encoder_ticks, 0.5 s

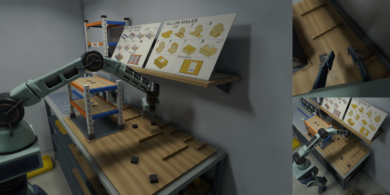R joints 3 59 -10 65 57 55 67, 741 57 99, 30 54 -79, 93 -35 11, 53. Torso joints 407. Base. Camera 70 -777 568, 59 75 -30, 79 -62 1
2082,2723,1930,2790,2695,2679,2813,53,407,0,0,2048

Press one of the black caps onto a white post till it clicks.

2110,2869,1932,2560,2714,2741,2976,53,407,0,0,2048
